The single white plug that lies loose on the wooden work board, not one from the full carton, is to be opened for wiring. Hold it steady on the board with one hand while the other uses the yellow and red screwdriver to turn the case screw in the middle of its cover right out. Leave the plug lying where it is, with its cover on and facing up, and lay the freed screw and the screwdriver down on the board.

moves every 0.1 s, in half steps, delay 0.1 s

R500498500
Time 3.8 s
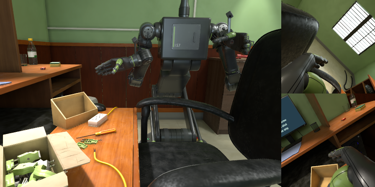C514 R457525466442542430422496563096t515488623i521606624m504606625r487607622l472604602e493549545 L585491428425521437434493575096t515512623i521394624m504394625r487393622l472396602e637544503

Rm500498500
Ri498500500m500481499r500489501l500498501
R501500498i496500500m500456485r500458494l502476507 L501498498
Ri495500500m502444462r502436467l506446496
Rm502458456r503448447l507438468
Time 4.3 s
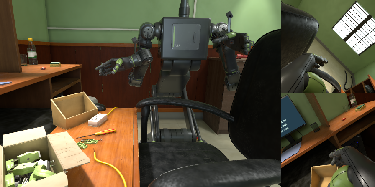C514 R457525466442542430422496563086t515488623i518605624m504574618r487579621l473590608e493549545 L585491428425521437434493575096t515512623i521394624m504394625r487393622l472396602e637544503

Ri498500500m502481468r502475456l504461454
Rl502488462
Rm500499493
Rt500501500i499499500m500500495r500501495l501501494
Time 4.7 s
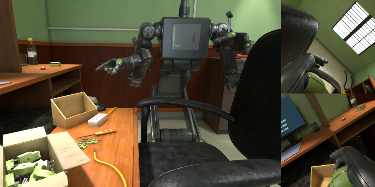C514 R457525466442542430422496563071t515488623i516605624m506543579r490539571l478539563e493549545 L585491428425521437434493575096t515512623i521394624m504394625r487393622l472396602e637544503

R499502493503498499500t500511501i499489501
R495506481505494498500t500514501l500500499
R486516460510490496500t500515501i500485501
R478524437518484494500t500513500i500487500e500506459
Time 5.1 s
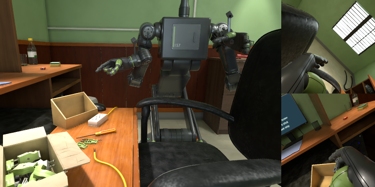C514 R456526463445545430420496560055t515499624i515595625m506544574r490540567l479539560e492549544 L585491428425521437434493575096t515512623i521394624m504394625r487393622l472396602e637544503

R474532422521480491500t499513500i500487500e502506447
R472536415524478490500t500513500i500488500e485500442
R471536412524478490500t500502500i500498500e470494438
R470536410524476490500t501510499i501489499m500500499r500500498l500500499e466490436
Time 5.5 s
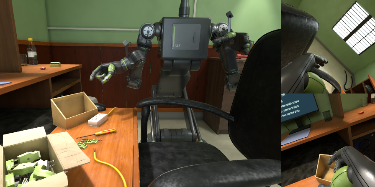C514 R450535444460561432411492545031t515515624i515578625m506544574r490540567l479539560e489549529 L585491428425521437434493575096t515512623i521394624m504394625r487393622l472396602e637544503

R470536410524476490500t500502500i500495500m501500500r500500499l501500500e464486435
R470536410525476491500t500503500e465480433
R468536409525476491500t500503500i500496500e467476432
R468536409524476488500t501517497i502483497m500500498r500501498l500500498e469472429 L502500501
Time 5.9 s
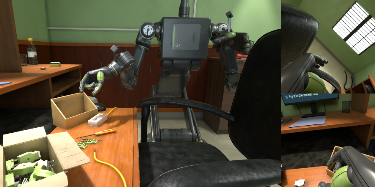C514 R443544424476575439404492527025t515518624i515573625m507543574r490540566l479539559e482545515 L585491428425521437434493575096t515512623i521394624m504394625r487393622l472396602e636544502

R470536410524476488500t500501500i500499500m499500500r500500501l500500501e471468428
R470536410524476490500t500497501i500506501r500500501l500500501e475462425
R472538415523478492500l500500501e480460427
R476540423520480493500e485458431
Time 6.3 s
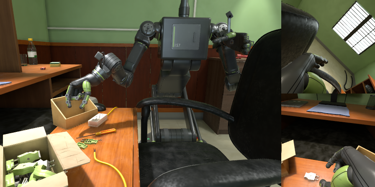C514 R438552407491586449401497512021t515521624i516571625m506543574r490540566l479539560e477540503 L585491428425521437434493575096t515512623i521394624m504394625r487393622l472396602e637544503

R481544440516484493500t500499500
R487550462510490496500
R496554483
R502554496
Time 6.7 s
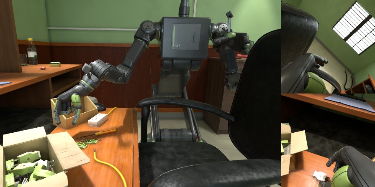C514 R434564396500591458400500502024t515520625i516574626m506543574r490540566l479539560e476533491 L585491428425521437434493575096t515512623i521394624m504394625r487393622l472396602e637544503

R502542501
R501528503
R501514503
hold
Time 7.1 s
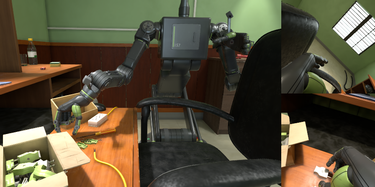C514 R434572396499591458400500502024t515520625i516574626m506543574r490540566l479539560e477534491 L585491428425521437434493575096t515512623i521394624m504394625r487393622l472396602e637544503

hold
R502498501
hold
R500498500500498500500
R495502496
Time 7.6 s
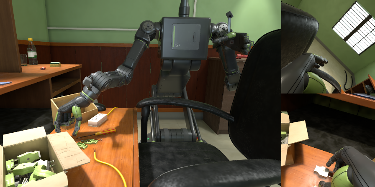C514 R434572396499591458400500502024t515520625i516574626m506543574r490540566l479539560e478534491 L585491428425521437434493575096t515512623i521394624m504394625r487393622l472396602e637544503

R490508492
R488514488
R487518490
R492518494
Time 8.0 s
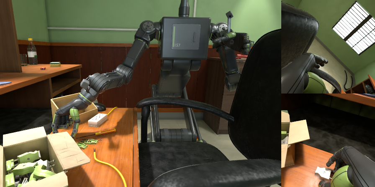C514 R432575394500591458400500501024t515520625i516574626m506543574r490540566l479539560e477532489 L585491428425521437434493575096t515512623i521394624m504394625r487393622l472396602e637544503

R498516499
R504516502
R503514503
R501510503
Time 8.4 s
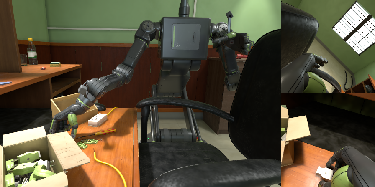C514 R431579393500591458400500501024t515520625i516574626m506543574r490540566l479539560e478531487 L585491428425521437434493575096t515512623i521394624m504394625r487393622l472396602e637544503

R499506502
R502504501
Ri499500500
hold
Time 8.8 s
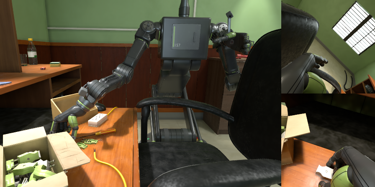C514 R431580393500590457400500501024t515520624i515574626m506543574r490540566l479539560e478531487 L585491428425521437434493575096t515512623i521394624m504394625r487393622l472396602e637544503

hold
R501502503
R501500503t500505500i500494500
hold
Rt500505500i500493500 L502498501
Rt500505500i500493500
R502500501i500493500
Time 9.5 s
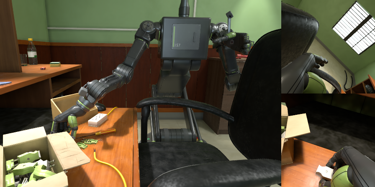C514 R431580393500591457400500501018t516523625i515570626m506543574r490540566l479539560e478532487 L585491428425521437434493575096t515512623i521394624m504394625r487393622l472396602e637544503

Rt499505500i500492499
Rt499501500i500495499
Rt500508498i501490497m500500499r500500499l500500499
Rt501514496i502485495m500500497r500500497l501500497
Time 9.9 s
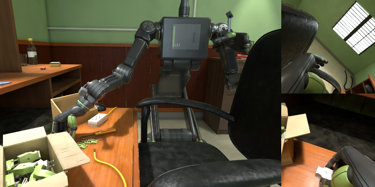C514 R431580393500591458400500501013t515526625i515566626m506543574r490540566l479539560e478531487 L585491428425521437434493575096t515512623i521394624m504394625r487393622l472396602e637544503

Rt501518495i503481494
Ri503483494m500500497r500500497
R501496503i503482494m500500497r500500497l501500498
R501488503t501518495m500500497l501500498
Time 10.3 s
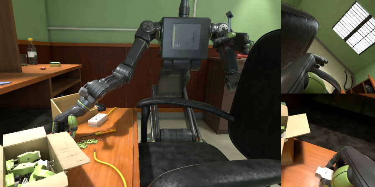C514 R431580393500591458400500501012t516527624i515564626m506544571r490540563l479539557e478531487 L585491428425521437434493575096t515512623i521394624m504394625r487393622l472396602e637544503

R502474501t501516496i502485496m500500497r500500497l500500498
R502462501t501511497i501490497m500500497r500500497l500500498
R501460503t501509498i501492498m500500497l500500498
R499466502m500500497r500501498l500501498
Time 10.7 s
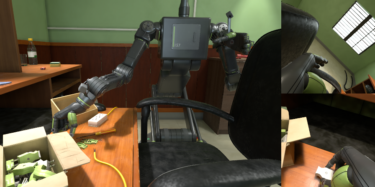C514 R431575393500591458400500501012t515526624i515564626m506544567r490540560l479539554e477532488 L585491428425521437434493575096t515512623i521394624m504394625r487393622l472396602e637544503

R500480500r500501498
R502490501m500501498l500501499
hold
Rt500509498r500502499l500501499
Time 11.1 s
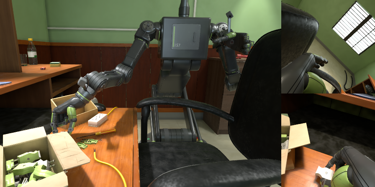C514 R431572393500591458400500501013t516526624i515565626m506544564r490541558l479540552e477531488 L585491428425521437434493575096t515512623i521394624m504394625r487393622l472396602e637544503

hold
hold
R502496501
R504494502
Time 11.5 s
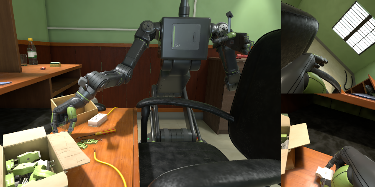C514 R431572393500591458400500501013t515526624i515565626m506545563r490542557l478541551e477531488 L585491428425521437434493575096t515512623i521394624m504394625r487393622l472396602e637544503

hold
hold
hold
R513494510500492500500
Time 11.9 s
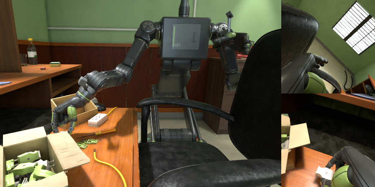C514 R431572393500591458400500501013t515526624i515565626m506545563r490542557l478541551e477531488 L585491428425521437434493575096t515512623i521394624m504394625r487393622l472396602e637544503

R530490521500484500500
R545488534500474500500e484528559
R559486542500468500500e479528571
R563486546500464500500t501511497i502489497
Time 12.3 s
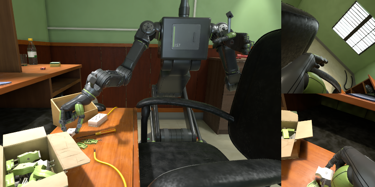C514 R439570398506591458401500486013t515526624i515565626m506545563r490542557l478541551e476535496 L585491428425521437434493575096t515512623i521394624m504394625r487393622l472396602e637544503

R566486545500462500500t501513497i502488497r499501499
R565486546501462498500t501514496i502486496
R563488546501462498500t501516496i502484495
R560490544500462500500t501517495i502483494m500500499
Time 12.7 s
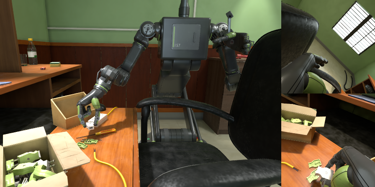C514 R453568408517591462408500460013t515527624i515565626m506545563r490543556l478541551e472540511 L585491428425521437434493575096t515512623i521394624m504394625r487393622l472396602e637544503

R553494544500462500500t501518495i503482494
R546498547499462497500
R537504548499462497500
R532506548501462498500
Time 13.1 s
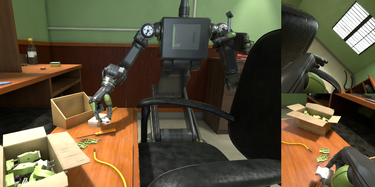C514 R465567418527591468424500435012t515527624i515564626m506545562r490543556l478541551e467539524 L585491428425521437434493575096t515512623i521394624m504394625r487393622l472396602e637544503

R532506548500464500500t501515496i502485496e460468550
R532506548500464500500t501510498i502490498l500501499e459464548
R533508546501462498500t501509498i501492498
R533508546501462498500i502490497
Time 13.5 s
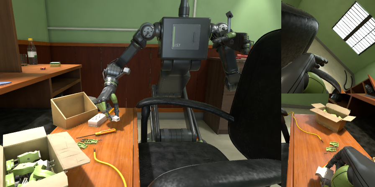C514 R472569429535591477444500417013t515527624i515565626m506545562r490543556l478542551e459533536 L585491428425521437434493575096t515512623i521394624m504394625r487393622l472396602e637544503

R533506546500464500500i501490497m500500501l501500500
R528510542500468500500
R523516533501474498500i501491498l501499501
R514528519501484498500
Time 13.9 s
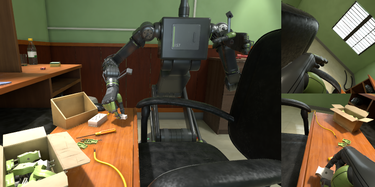C514 R479572439540591487469500405013t515527624i515565626m506545563r490543556l478542551e451524544 L585491428425521437434493575096t515512623i521394624m504394625r487393622l472396602e637544503

R506534507500494500500r500500501
R502532501
R502524501
R502516501500500500500
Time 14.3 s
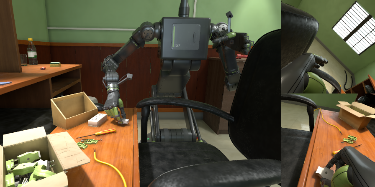C514 R480579440541591488472500404013t515527624i515565626m506545563r490543557l478541551e452524544 L585491428425521437434493575096t515512623i521394624m504394625r487393622l472396602e637544503

R503510499
R501504498
hold
Rt501512497i502489497r500500499
Rt501514496i502487496
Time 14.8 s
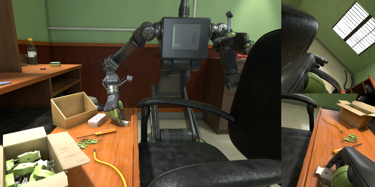C514 R480580440541590488472500404013t516526624i515564626m506545563r490543557l478541551e452525544 L585491428425521437434493575096t515512623i521394624m504394625r487393622l472396602e637544503

Rt501516495i502485495
R502498501t501518495i502483495
R502494501t501514496i502487496
Rt500505499i501495499
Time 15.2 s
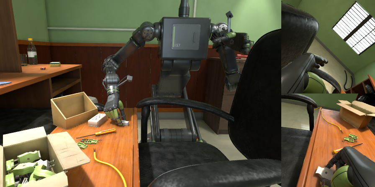C514 R480580440541591488472500404012t516527624i515564626m506545563r490543556l478541551e452525544 L585491428425521437434493575096t515512623i521394624m504394625r487393622l472396602e637544503

Rt500498500i500501500
Rt500496500i500503500
Rt500495500i500505500
Rt500492500i500510499m500500502r500499502l500499502
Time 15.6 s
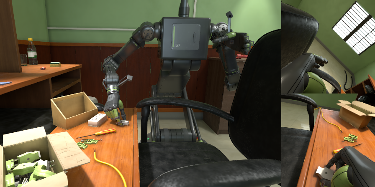C514 R480580440541591488472500404018t515523624i515568626m506545563r490543556l478541551e452525544 L585491428425521437434493575096t515512623i521394624m504394625r487393622l472396602e637544503

Rt500496500i500507499m500498507r500498506l500498505
Ri500504500m500498508r500499505l500499504
Rt500501500m500499507
R500494500i500499500m500501505r500500502l500500502
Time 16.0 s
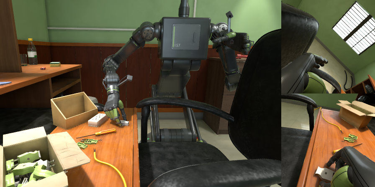C514 R480580440541591488472500404024t515519624i515575625m506543571r490542562l478540556e452525544 L585491428425521437434493575096t515512623i521394624m504394625r487393622l472396602e637544503

R500488500i500499500r500500502
R502478501
R503468499r500500502l501500502
R501458498
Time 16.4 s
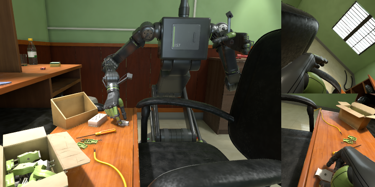C514 R480577440541591488472500404024t515520624i515574625m506544574r490541563l478540557e451524544 L585491428425521437434493575096t515512623i521394624m504394625r487393622l472396602e637544503

R500454500
R500462500r500499501l500500501
R502474501
R503484499r500499501
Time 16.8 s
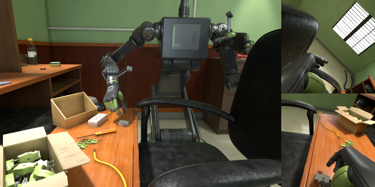C514 R480568440541591488472500404024t515520624i515574625m506544574r490541565l478539559e449521544 L585491428425521437434493575096t515512623i521394624m504394625r487393622l472396602e637544503

hold
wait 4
R501500498
hold
hold
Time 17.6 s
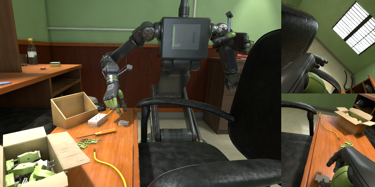C514 R480567440541591488472500404024t515520624i515574625m506544574r490540566l478539559e448521544 L585491428425521437434493575096t515512623i521394624m504394625r487393622l472396602e637544503

hold
Rt500499500i500501500
Rt500492501i500509501
Rt500481502i500521501
Rt500473500i500526499
Rt500476498i500522497
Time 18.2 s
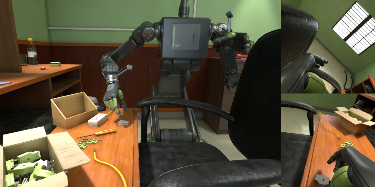C514 R480567440541591488472500404044t515507626i515589627m506544574r490540566l478539559e448521544 L585491428425521437434493575096t515512623i521394624m504394625r487393622l472396602e637544503

hold
hold
hold
hold
